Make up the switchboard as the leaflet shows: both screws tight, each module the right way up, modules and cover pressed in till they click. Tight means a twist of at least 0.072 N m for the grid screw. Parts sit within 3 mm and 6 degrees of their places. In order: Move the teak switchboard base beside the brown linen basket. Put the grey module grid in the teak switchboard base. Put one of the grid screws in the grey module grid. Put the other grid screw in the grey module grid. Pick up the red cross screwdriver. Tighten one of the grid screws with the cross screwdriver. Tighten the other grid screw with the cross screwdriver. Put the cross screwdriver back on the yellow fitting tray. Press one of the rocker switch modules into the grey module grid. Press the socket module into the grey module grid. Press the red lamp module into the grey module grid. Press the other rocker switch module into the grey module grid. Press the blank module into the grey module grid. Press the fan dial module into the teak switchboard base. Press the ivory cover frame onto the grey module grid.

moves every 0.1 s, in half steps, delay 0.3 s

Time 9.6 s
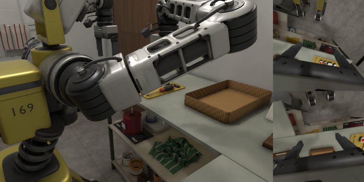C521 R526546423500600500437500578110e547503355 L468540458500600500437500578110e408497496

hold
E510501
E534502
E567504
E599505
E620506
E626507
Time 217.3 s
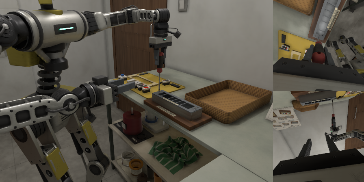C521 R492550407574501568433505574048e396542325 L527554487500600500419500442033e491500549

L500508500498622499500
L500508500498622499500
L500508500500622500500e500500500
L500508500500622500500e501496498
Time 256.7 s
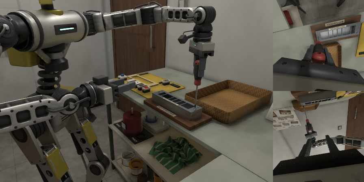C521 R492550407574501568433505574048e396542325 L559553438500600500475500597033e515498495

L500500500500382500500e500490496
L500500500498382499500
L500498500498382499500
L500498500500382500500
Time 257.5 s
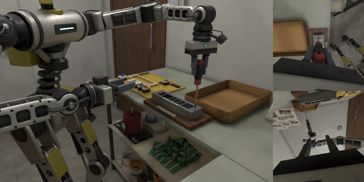C521 R492550407574501568433505574048e396542325 L560553438501600500405501469033e515496495

L498498499500382500500
L500498500500382500500
L500500500500382500500
L500500500500382500500
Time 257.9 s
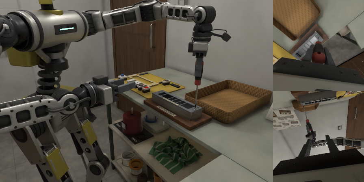C521 R492550407574501568433505574048e396542325 L560553438501600500474500403033e514494495

L500500500498384499500
L500500500498384499500
L500500500500382500500e496486494
L500500500499382502500
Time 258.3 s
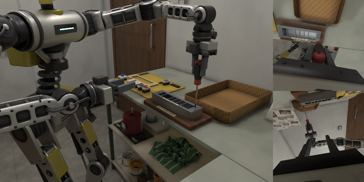C521 R492550407574501568433505574048e396542325 L560553438501600500558500419033e514492494

L500502500498390499500
L500508500498430499500
L500512500500474500500
L500512500
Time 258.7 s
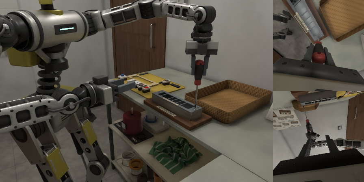C521 R492550407574501568433505574048e396542325 L560553438500600500600500493033e514490493

hold
hold
L502512501500552500500
L502512501500602500500
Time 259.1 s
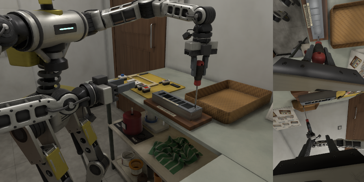C521 R492550407574501568433505574048e396542325 L559554438501600500597499524033e513490493

L502510501502620501500
L502510501502622501500
L499510502500622500500
L499510502500622500500
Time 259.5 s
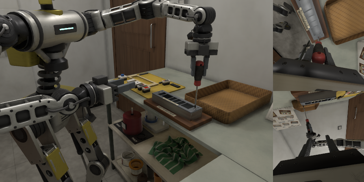C521 R492550407574501568433505574048e396542325 L559554438501600500600499499033e514491493

L502510501500622500500
L502510501502624501500e500506500
L500510500501624498500
L500510500501622498500
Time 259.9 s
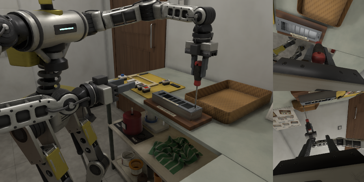C521 R492550407574501568433505574048e396542325 L559554438501600500553500415033e514493494

L502510501500622500500
L502510501502624501500
L502510501500624500500
L502510501500622500500
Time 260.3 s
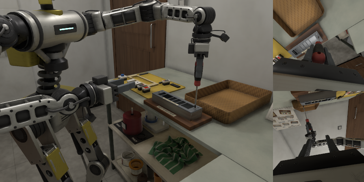C521 R492550407574501568433505574048e396542325 L559554438501600500467500406033e514494494

L502510501500622500500
L500510500500624500500
L500510500500624500500
L500510500500622500500e502506501
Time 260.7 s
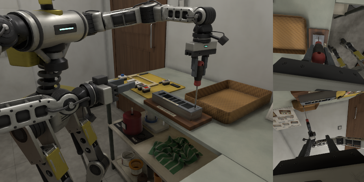C521 R492550407574501568433505574048e396542325 L559554438500600500406500467033e515496494

L500510500500622500500e502504501
L500510500500624500500e501506503
L502510501500624500500e501508503
L502508501500612500500
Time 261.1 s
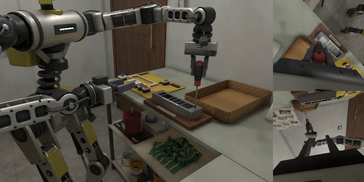C521 R492550407574501568433505574048e396542325 L559554438501600500416500554033e515497495

L502502501
L500494500500500500500
L500494500500442500500
L500494500500404500500
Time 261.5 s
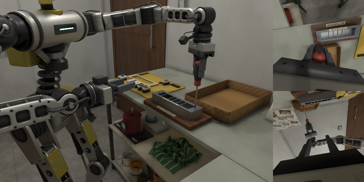C521 R492550407574501568433505574048e396542325 L559554438501600500478500598033e515498495

L500498500500386500500
L500500500498382499500
L500500500498382499500
L500500500500382500500
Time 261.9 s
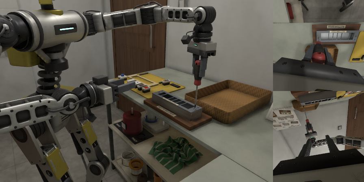C521 R492550407574501568433505574048e396542325 L559554438500600500456500590033e515498495

L500500500500382500500e500490496
L500500500500382500500
L500498500498382499500
L500498500498382499500
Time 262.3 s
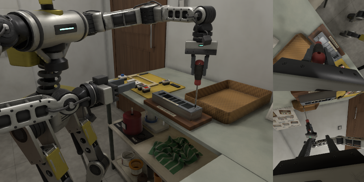C521 R492550407574501568433505574048e396542325 L560554438501600500403501523033e515497495

L500498500500382500500
L500500500500382500500e497488497
L500500500500382500500
L498500499498384499500
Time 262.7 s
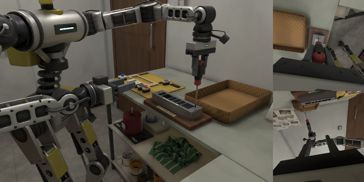C521 R492550407574501568433505574048e396542325 L560553438501600500421500439033e515495495

L500500500498384499500
L500500500500382500500
L500500500499382502500
L500498500500382500500
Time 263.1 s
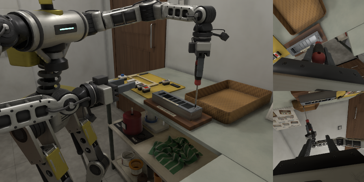C521 R492550407574501568433505574048e396542325 L560553438501600500485500401033e514493494

L500498500500382500500
L500500500498382499500e497484497
L500502500498382499500
L500504500500390500500
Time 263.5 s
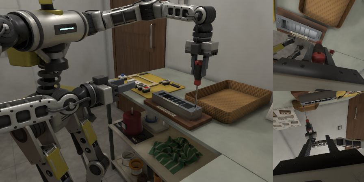C521 R492550407574501568433505574048e396542325 L560554438501600500575500433033e514492494

L500508500500430500500
L500512500
L500512500500496500500
L502512501
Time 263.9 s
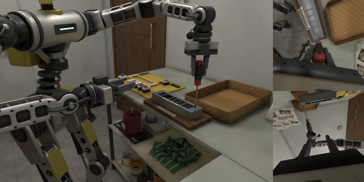C521 R492550407574501568433505574048e396542325 L560554438501600500599499513033e513490493

hold
hold
L499512502500552500500
L499512502500602500500
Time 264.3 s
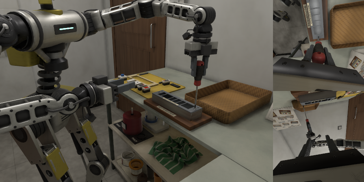C521 R492550407574501568433505574048e396542325 L559554438500600500597500525033e513490493

L500510500500620500500
L500510500502622501500
L500510500502624501500
L501510503500624500500
